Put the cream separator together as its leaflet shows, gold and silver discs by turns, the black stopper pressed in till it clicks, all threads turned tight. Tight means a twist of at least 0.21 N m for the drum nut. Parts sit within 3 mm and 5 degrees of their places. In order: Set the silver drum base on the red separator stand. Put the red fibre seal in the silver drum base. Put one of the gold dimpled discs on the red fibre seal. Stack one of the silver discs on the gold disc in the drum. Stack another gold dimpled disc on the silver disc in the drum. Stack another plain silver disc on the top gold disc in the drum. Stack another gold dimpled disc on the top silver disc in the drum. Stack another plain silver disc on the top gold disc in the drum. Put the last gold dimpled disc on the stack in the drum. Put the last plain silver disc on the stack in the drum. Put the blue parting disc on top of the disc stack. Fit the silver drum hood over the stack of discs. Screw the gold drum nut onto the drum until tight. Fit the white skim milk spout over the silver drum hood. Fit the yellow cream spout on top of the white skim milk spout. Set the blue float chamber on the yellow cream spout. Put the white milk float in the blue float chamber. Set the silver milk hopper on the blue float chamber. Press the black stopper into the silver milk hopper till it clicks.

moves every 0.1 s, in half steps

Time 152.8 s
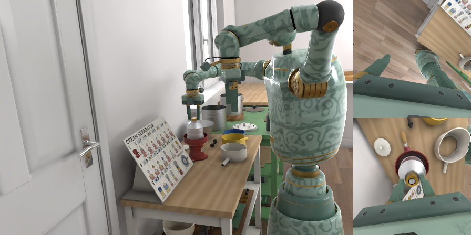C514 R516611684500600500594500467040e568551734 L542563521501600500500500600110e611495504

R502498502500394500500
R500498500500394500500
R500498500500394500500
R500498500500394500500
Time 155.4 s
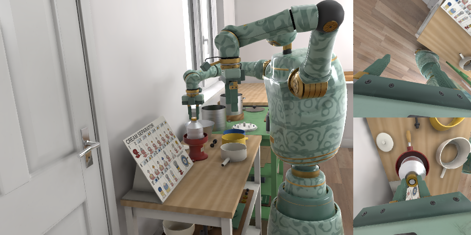C514 R516611684500600501593501463027e568552734 L542563521501600500500500600110e611495504

R502498498498606500500
R502498498498606500500
R500498498498606500500
R500498498498606500500
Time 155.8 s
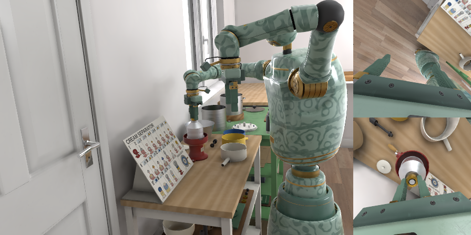C514 R516612684500600501540501408027e568555734 L542563521501600500500500600110e611495504

R500498498498606500500
R500498498498606500500
R500498498498606500500
R500498498498606502500
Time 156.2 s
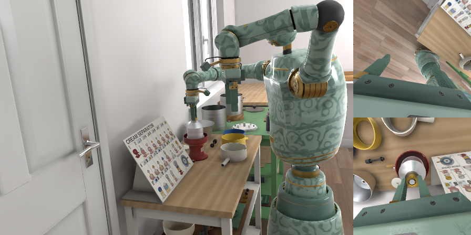C514 R516612684500600500472501404027e568559734 L542563521501600500500500600110e611495504

R500498498498606502500
R500498498498604502500
R500498498498604502500
R500498498498606502500
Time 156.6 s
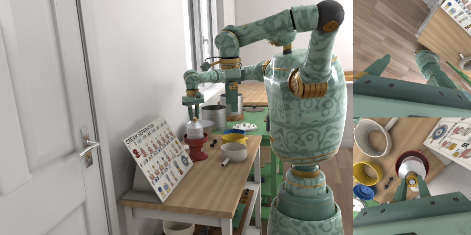C514 R516612684500600500408500460027e568563734 L542563521501600500500500600110e611495504

R498498498498606502500
R498498498498606500500
R500498498500606500500
R500498498500606502500
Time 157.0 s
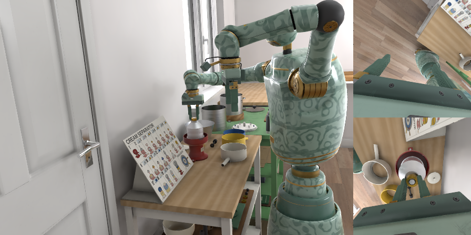C514 R516612684501600500404501527027e568567733 L542563521501600500500500600110e611495504

R500498498500606502500
R500498500498606502500
R500498500498598502500
R500498498500562500500
